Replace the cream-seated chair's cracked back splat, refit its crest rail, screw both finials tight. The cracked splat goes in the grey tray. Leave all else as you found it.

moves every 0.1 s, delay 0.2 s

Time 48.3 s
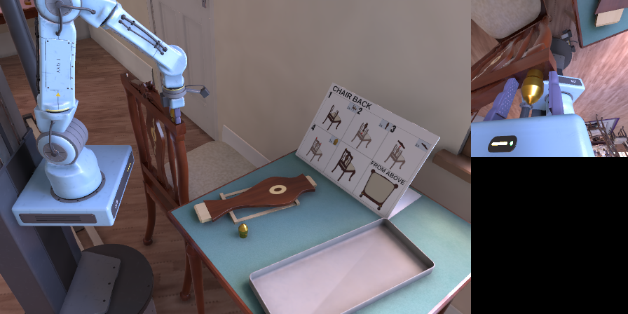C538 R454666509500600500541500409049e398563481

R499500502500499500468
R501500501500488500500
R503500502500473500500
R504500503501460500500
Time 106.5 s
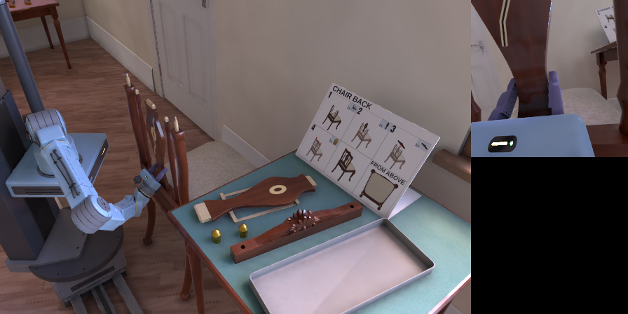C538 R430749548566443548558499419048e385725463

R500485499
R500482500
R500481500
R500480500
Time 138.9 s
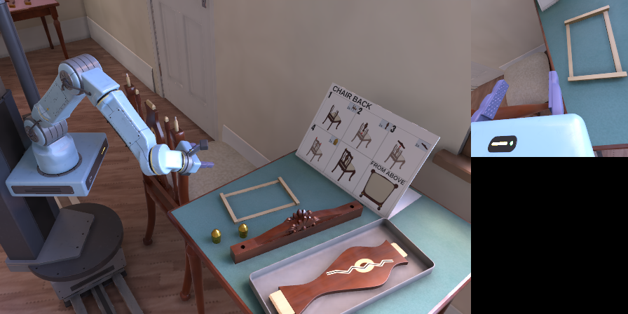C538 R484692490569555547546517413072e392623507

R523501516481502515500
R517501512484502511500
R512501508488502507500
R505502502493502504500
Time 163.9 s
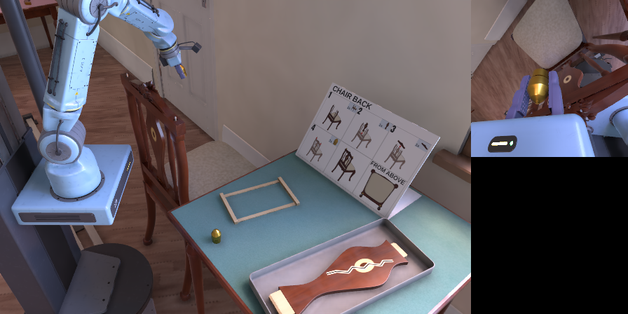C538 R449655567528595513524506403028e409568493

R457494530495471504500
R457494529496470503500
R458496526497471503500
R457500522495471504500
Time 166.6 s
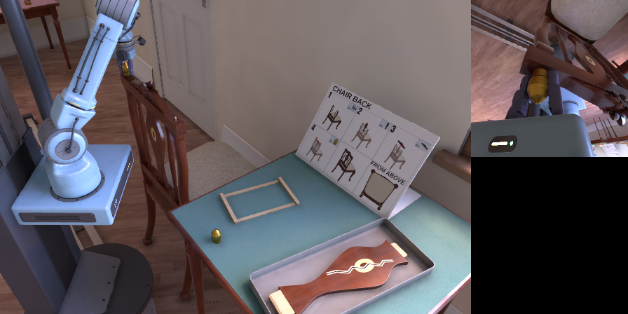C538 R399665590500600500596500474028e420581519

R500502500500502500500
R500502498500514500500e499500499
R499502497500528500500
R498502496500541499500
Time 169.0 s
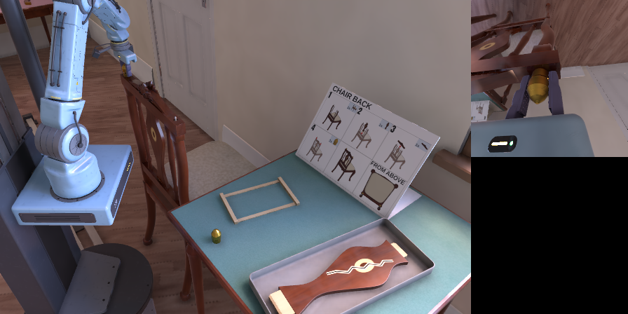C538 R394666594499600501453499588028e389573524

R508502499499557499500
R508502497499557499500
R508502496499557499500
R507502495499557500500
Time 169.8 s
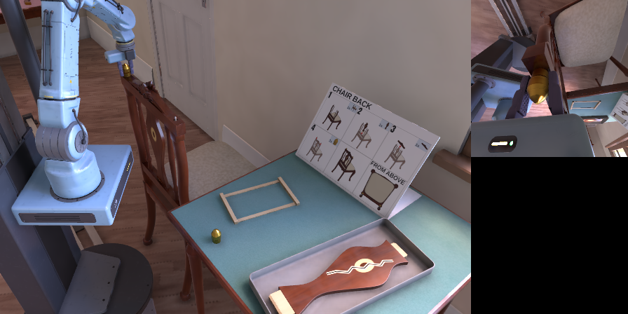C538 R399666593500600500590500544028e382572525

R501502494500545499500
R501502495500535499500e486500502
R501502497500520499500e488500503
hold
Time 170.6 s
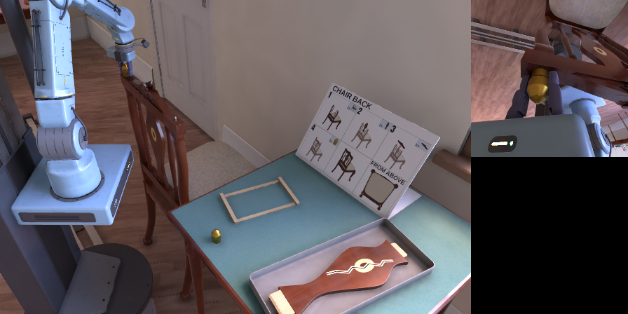C538 R398666590500600500589501454028e374572524

R503499502500486500500e497501502
R502499505500472500500
R502500507500459500500
R501500508500451500500
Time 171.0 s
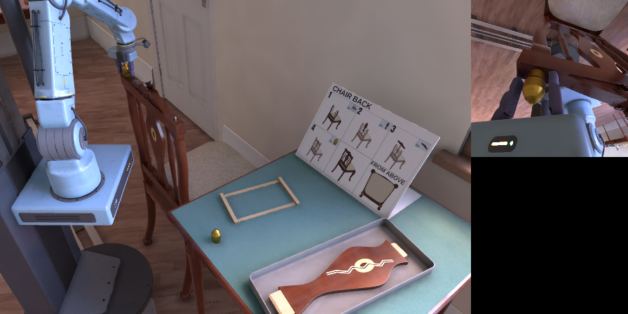C538 R400666590500600500595500467044e375572525

R498500509500447501500
R497500509500444501500
R496501508500443500500
R494500508500443500500
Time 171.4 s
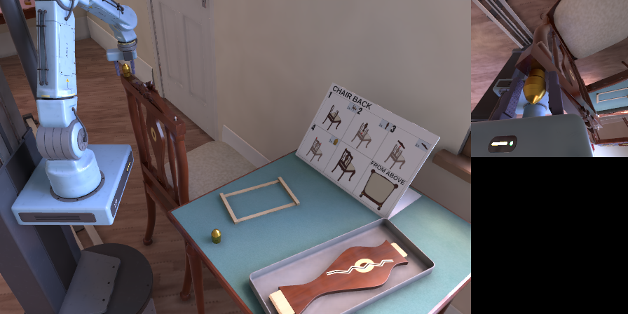C538 R400666593500600500595500531044e378572526

R492500506500445501500
R491500503500444501500
R491500501500444500500
R490500499500443500500
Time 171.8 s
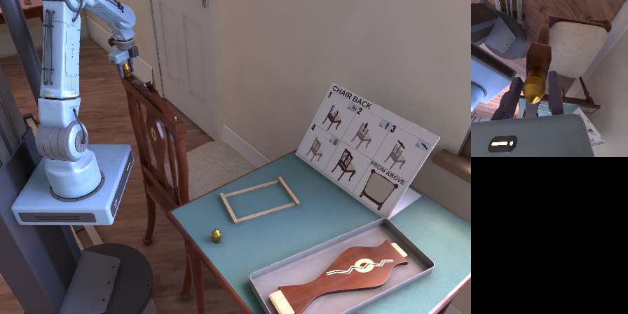C538 R398666596500600500539500592044e383573527

R491500497500444500500
R492500496500444500500
R492500494499444501500
R494500493499445501500
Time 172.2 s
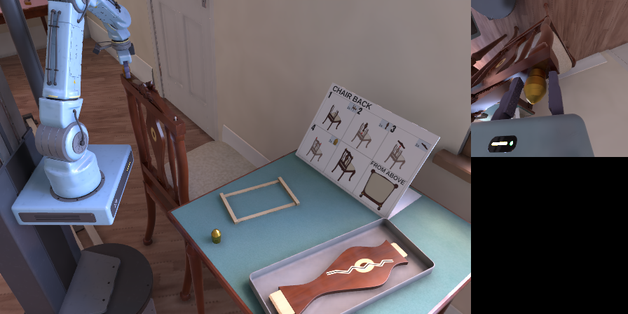C538 R394666596500600500456500590044e387573525

R496500492500445500500
R498500491500446500500
R500500490500447501500
R502501490500446501500
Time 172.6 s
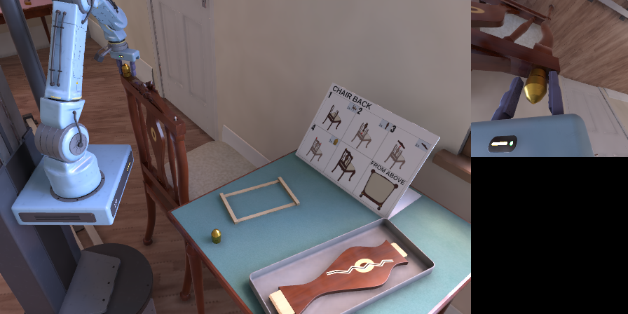C538 R391666592500600500401500516044e392572522

R503500492500447501500
R504500493500448500500e508499494
R506500494500450500500e508500494
R507500495500449501500e512501495
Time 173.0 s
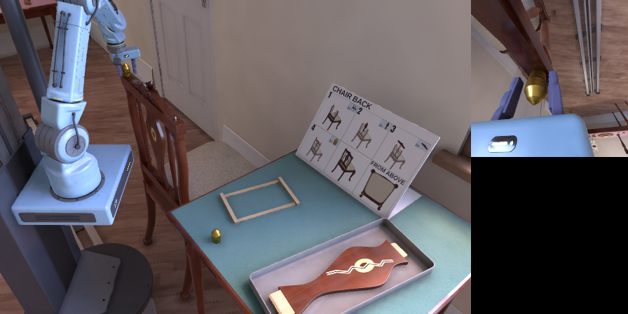C538 R392666588500600500420500440044e396572519

R508500496500449501500
R508500498500449500500
R508500500500449500500
R509500502499448501500
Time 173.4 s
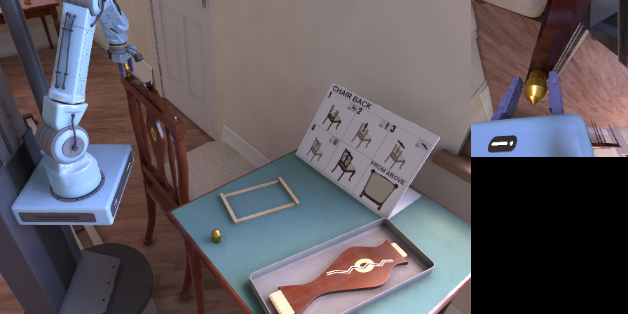C538 R395666586500600500476500403044e400572517

R509500503499447501500
R508501505500446501500
R506501506500447501500
R503500507500454500500e521512503
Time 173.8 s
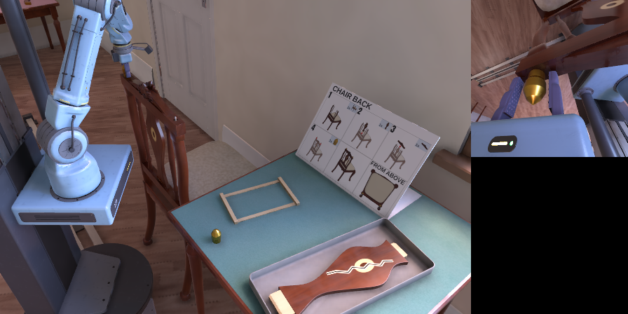C538 R399666587500600500560500420044e411576517

R501500507500464500500
R500500504500478500500
hold
hold
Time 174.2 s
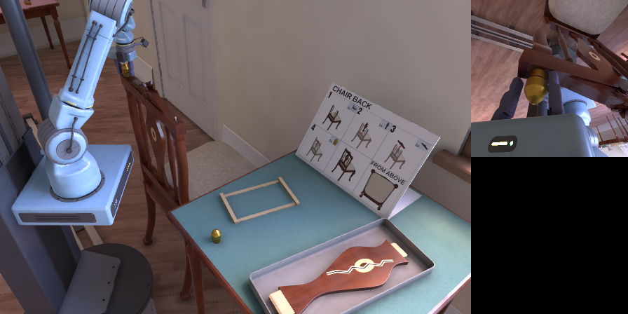C538 R400666590500600500596500471044e417580518

hold
R499500501500501501460
R498500501500501501460
R498500501500500500460
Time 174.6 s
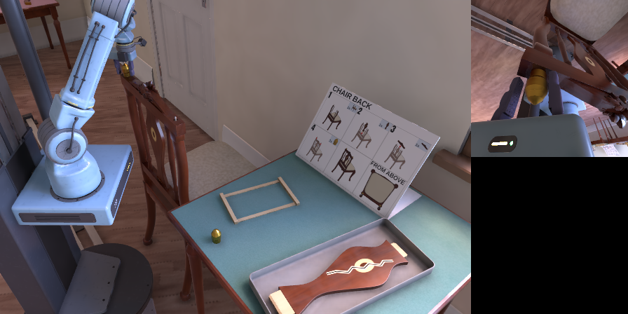C538 R400666590500600500596500473042e417580518

R499500500500502500468
R499500498500514500500
R498500496500529500500
R497500495500541500500
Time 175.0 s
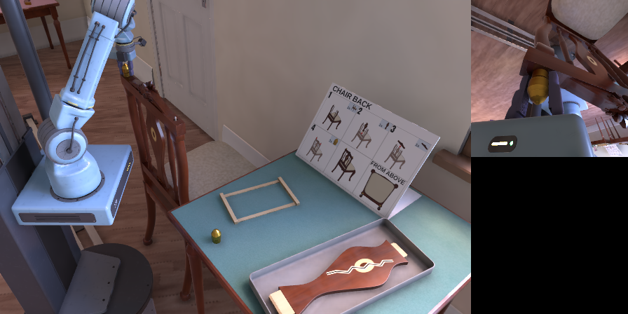C538 R399666590500600500593500465028e416579519

R496500495500550499500
R495500496499553499500
R494500497499554499500
R494500498499554499500
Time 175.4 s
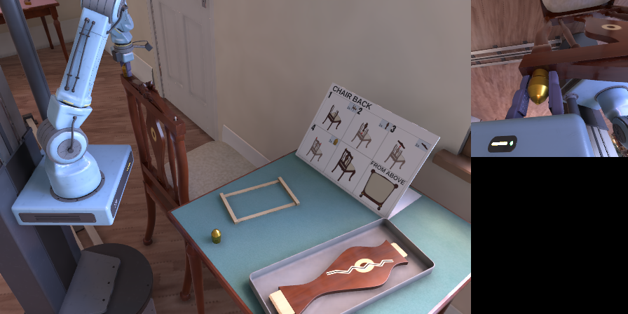C538 R397666588499600500548501413028e409576518

R494500499499553499500
R494500501499552499500
R494500502499551499500
R494500504499552499500
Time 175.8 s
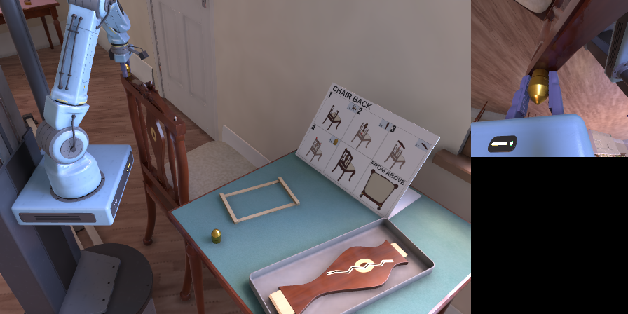C538 R395666588499600501480500402028e403573517

R495500505499553500500
R496500506500554500500
R498500507500554500500
R499500507500554500500
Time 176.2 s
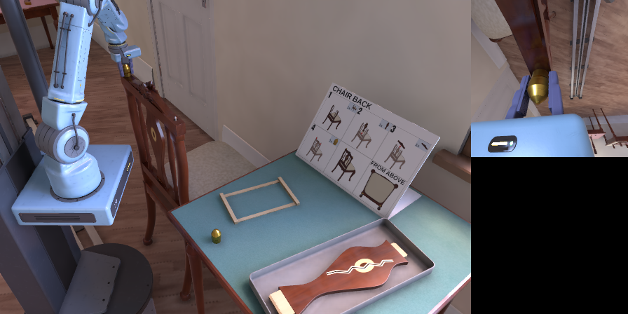C538 R392666589500600500411500455028e396572520

R500500507499554499500
R502500507499554499500
R503500507500554499500
R505500506500554499500
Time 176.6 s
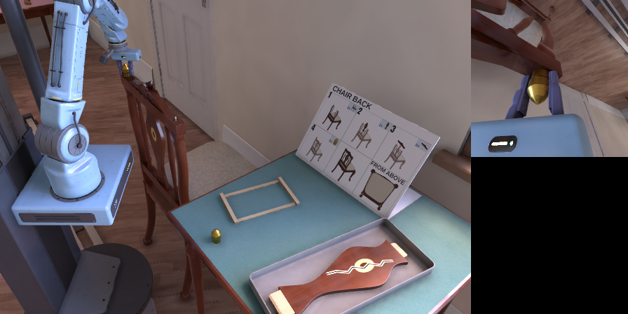C538 R392666592499600500406499534028e391572523

R506500505500555499500
R507500504499557499500
R508500503499557499500
R508500501499556499500
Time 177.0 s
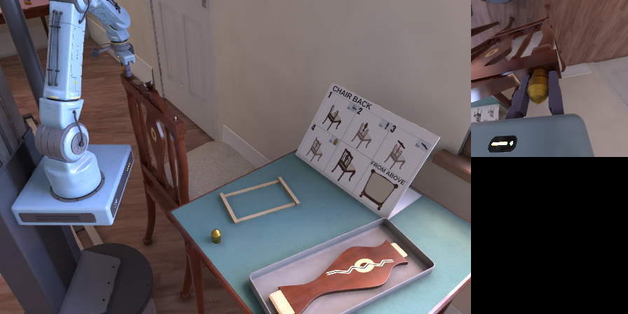C538 R394666594499600501453499588028e388573524

R508500499499556499500
R508500498499556499500
R507500496499557499500
R506500495499557500500
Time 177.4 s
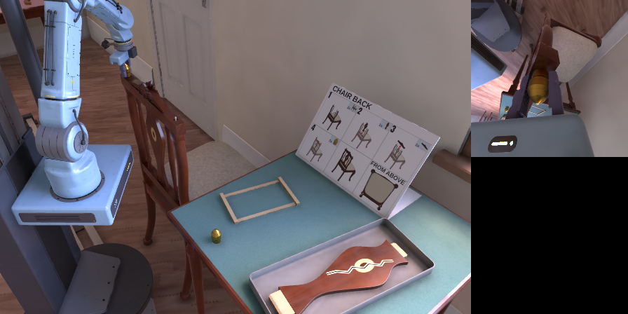C538 R397666594500600501545499589028e383573525

R505500494499555500500
R504500494499554500500
R502500493499554500500
R501500493499554500500
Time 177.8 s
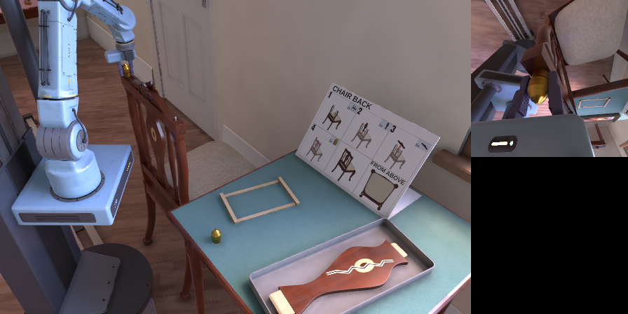C538 R399666592500600500597500525028e379572525

R500500494499548500500e486499500
R499500495500539500500e482500501
R499500497500523500500e486501501
R500500499500508500500
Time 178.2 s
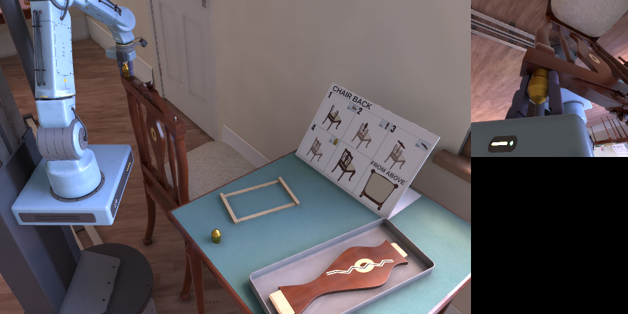C538 R399666590500600500592500461028e375572525

hold
hold
R503500498500500500516
R504500497500498500500e498500501
R505500499500486500500e498501502
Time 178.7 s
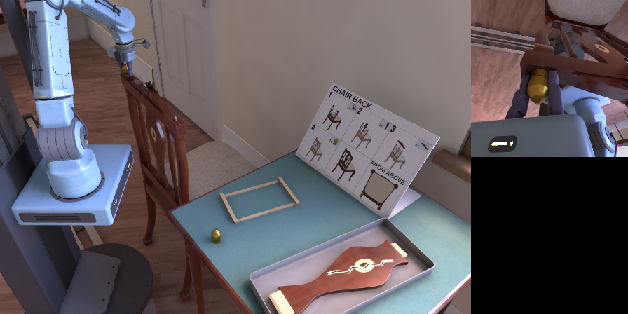C538 R398666590499600500586501449028e371572525

R502500504500471500500
R502500508500457500500
R502500509500449500500
R499501509500445501500
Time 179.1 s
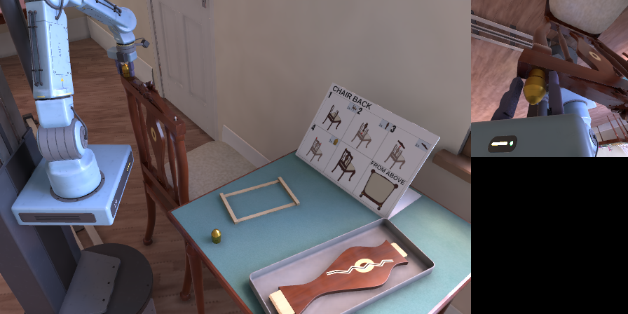C538 R400666590500600500597500477044e373573526

R497500509500444501500
R495500508500444501500
R494500507500443500500
R493500506500444500500
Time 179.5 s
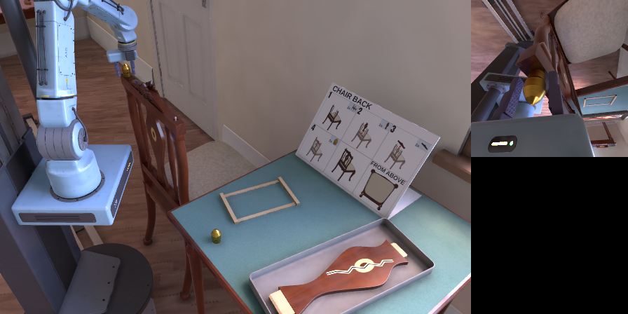C538 R400666593500600500588500547044e377573527

R491500504500445501500
R491500502500445501500
R491500500500444500500
R491500498500444500500
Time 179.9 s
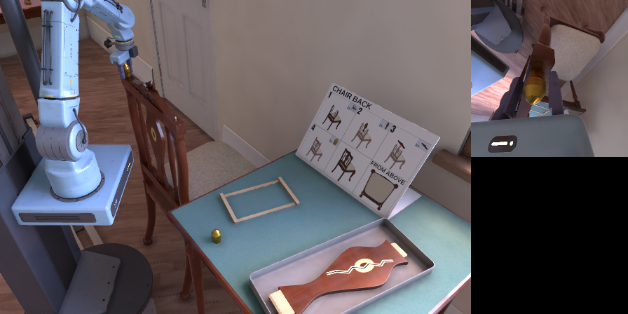C538 R396666596500600500512500599044e383574527

R491500496500445501500
R493500494500444501500
R494500493500444501500
R495500492500446500500
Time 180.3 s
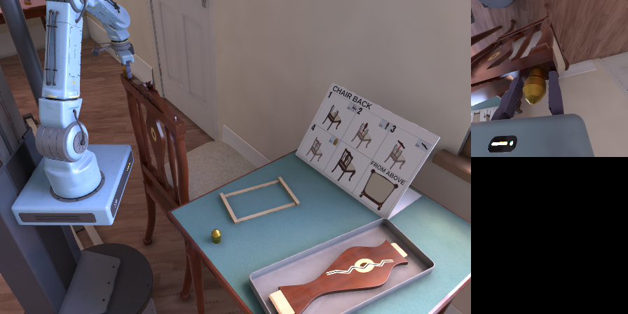C538 R393666595500600500442500582044e385573526

R497500491500446500500
R499500491500447501500e506497492
R501500491500448501500
R503500491500446501500
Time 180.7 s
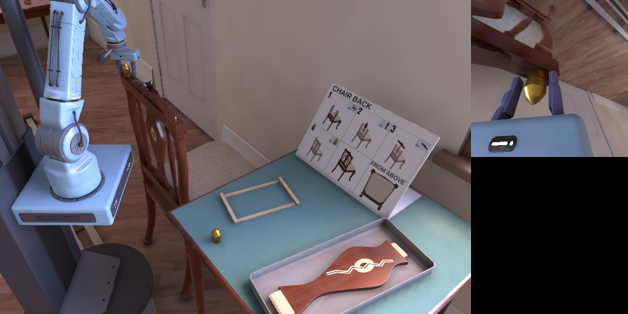C538 R391666591500600500400500502044e390572522

R505500491500447500500
R506500493500448500500
R506500495500449501500
R508500496500449501500
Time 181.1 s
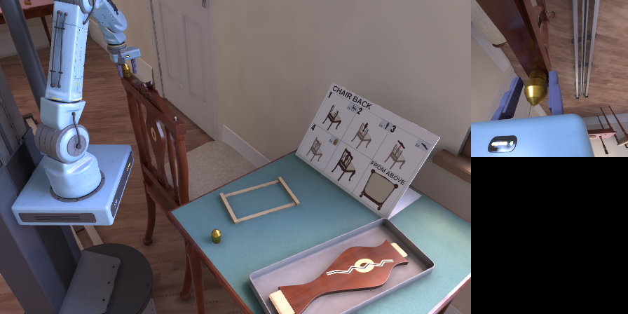C538 R392666588500600500430500429044e394571519

R509500498500449501500
R508500499500449501500
R509501502500449501500
R509500503500447501500
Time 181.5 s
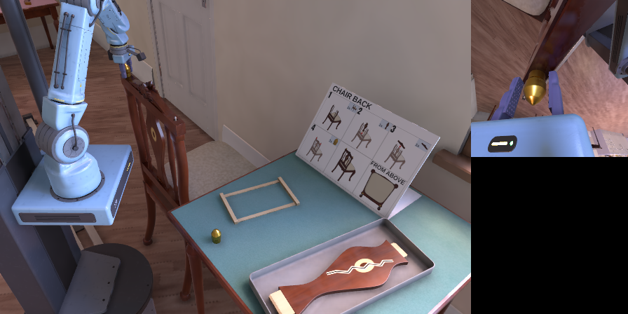C538 R396666586500600500500500400044e401572517

R508500505500447501500
R506500506500449500500
R503500506500456500500
R501500506500466501500
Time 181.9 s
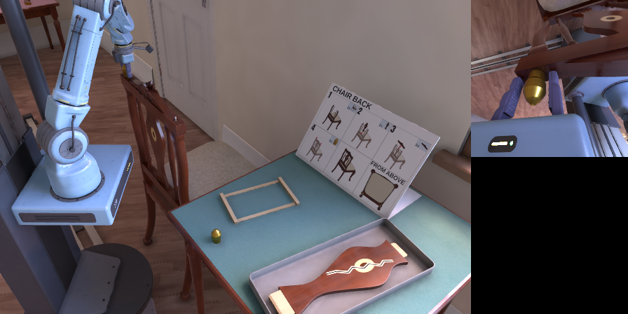C538 R399666588500600500571500430044e409576518

R500500504500482501500
R500500501500494500500
hold
hold
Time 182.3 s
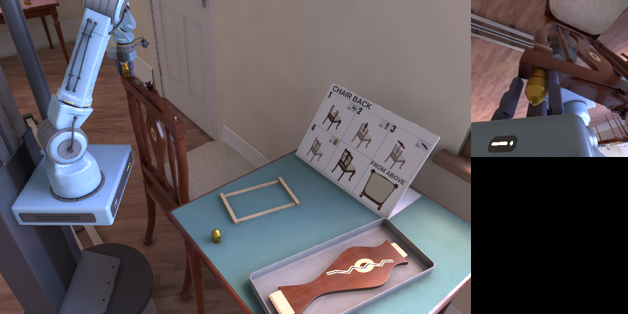C538 R400666590500600500593500464044e413577519

R499500501500501500460
R498500501500501500460
R498500500500501500460
R499500500500503500464
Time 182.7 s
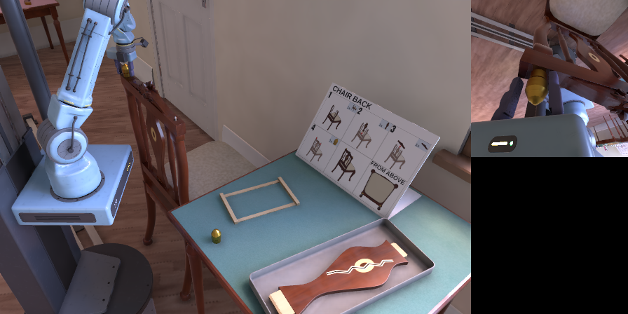C538 R400666590500600500593500464044e412577519

R499500498500514500500
R498500497500528500500
R497500496500541500500
R496500495500550499500
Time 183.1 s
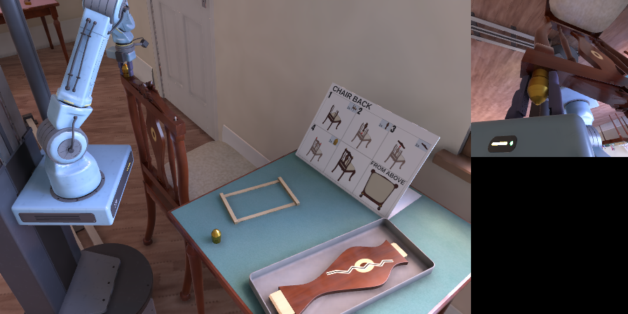C538 R399666589500600500587500451028e410576518

R495500496500553499500
R494500497500552499500
R494500499500553499500
R493500500499553499500
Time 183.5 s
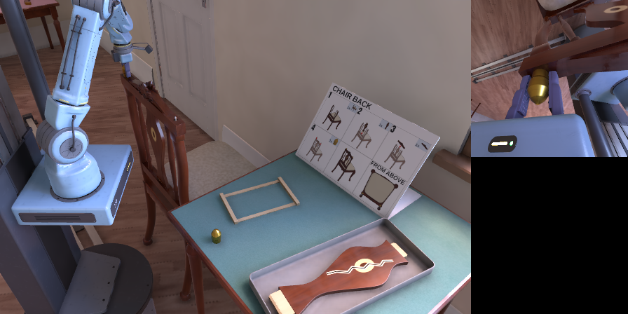C538 R397666588499600500530501405028e403573518

R494500502499553499500
R494500503499553499500
R495500504499553499500
R496500505500554500500
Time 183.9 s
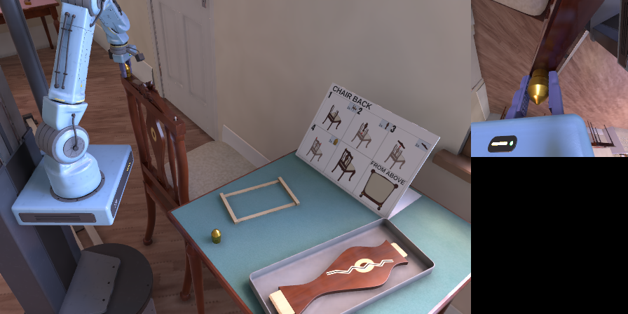C538 R394666588500600500452500412028e396572519

R497500506500554500500
R498500507500554499500
R500500507500553499500
R501500507500553499500
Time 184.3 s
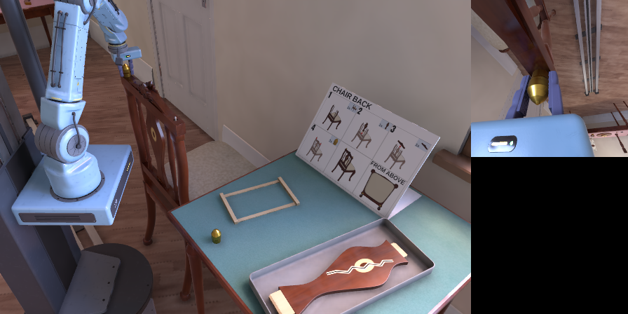C538 R392666590500600500406500465028e392572521

R502500507500553499500
R504500507499555499500
R505500506499556499500
R506500505499556499500
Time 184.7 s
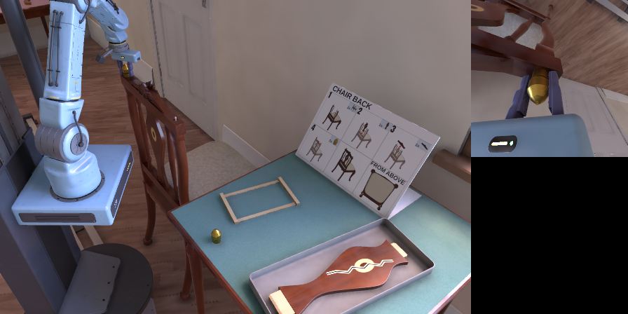C538 R392666593499600501410499543028e388572523

R507500504499556499500
R508500502499556499500
R508500501499556499500
R508500499499556499500
